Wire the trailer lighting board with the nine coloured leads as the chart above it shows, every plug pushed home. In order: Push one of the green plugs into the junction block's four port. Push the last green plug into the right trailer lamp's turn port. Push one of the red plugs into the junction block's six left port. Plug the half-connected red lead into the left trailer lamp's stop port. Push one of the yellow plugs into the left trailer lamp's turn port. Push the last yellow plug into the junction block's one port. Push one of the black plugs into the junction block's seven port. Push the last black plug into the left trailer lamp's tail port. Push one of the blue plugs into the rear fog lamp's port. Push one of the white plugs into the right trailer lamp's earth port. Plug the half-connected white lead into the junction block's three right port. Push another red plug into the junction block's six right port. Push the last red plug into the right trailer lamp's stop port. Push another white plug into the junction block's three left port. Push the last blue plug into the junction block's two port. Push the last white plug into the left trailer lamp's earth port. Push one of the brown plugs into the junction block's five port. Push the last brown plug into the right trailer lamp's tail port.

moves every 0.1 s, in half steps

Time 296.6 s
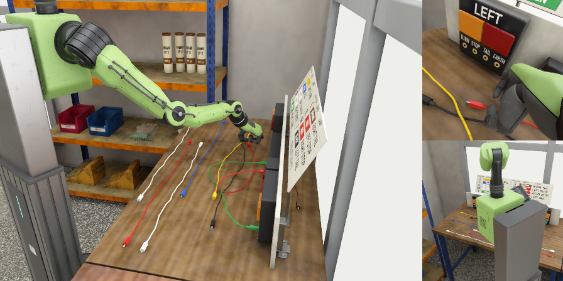C526 R544666587495596529600503505007t518531606i518562608m506543574r490540566e465606524

R503504499498490490500
hold
hold
hold
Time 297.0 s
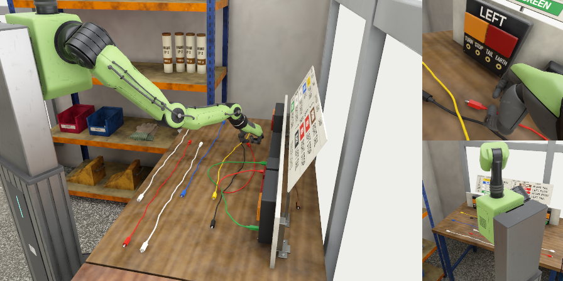C526 R544666586498596528600499510007t518531606i518562608m506543574r490540566e465607523

R498514508502500501500
R498528514
R498532514504498502500
R497530512
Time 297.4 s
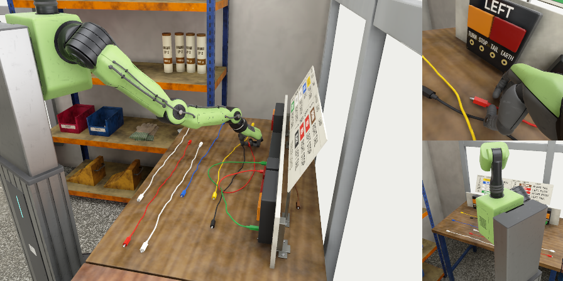C526 R544672589497595530599500511007t518531606i518562608m506543574r490540566e465605526

R497524507
R497518501502500501500
R500508500
hold
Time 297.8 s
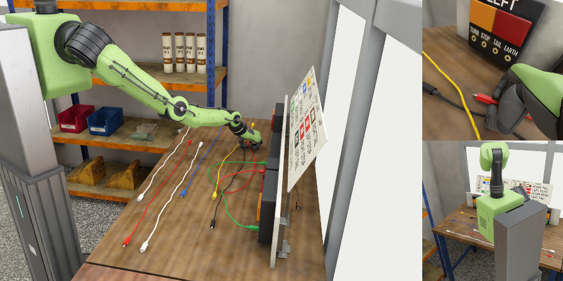C526 R543674590497595531599500511007t518531606i518562608m506543574r490540566e466603529

hold
Rt500504500i500496500
Rt500503499i500498499
Rt501508497i501493497m500500498r500500497
R501504498t501511495i502490495m500500497
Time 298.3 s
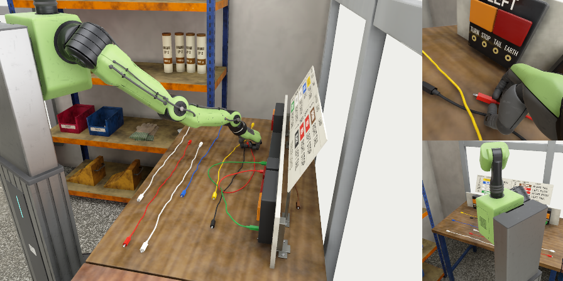C526 R543675590496595530599500511002t518534605i518559606m506543573r490540566e466603529

Rt501511495m500500497r500500497
Rt500507498i501495498m500500497r500500497
Rt500508497i501494497m500500497r500500497
Rt500508496i501492496m500500497r500500497
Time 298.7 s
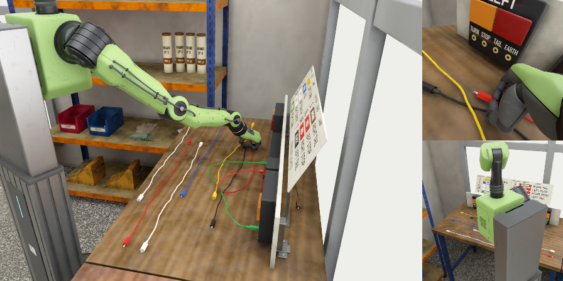C526 R543675590496595530599500511000t518539604i519556606m506543569r490540561e466603529

Rt501509496m500500497r500500497
Ri502491496m500500497
Rt501509495m500500497r500501497
Rt501510495i502490496m500500497
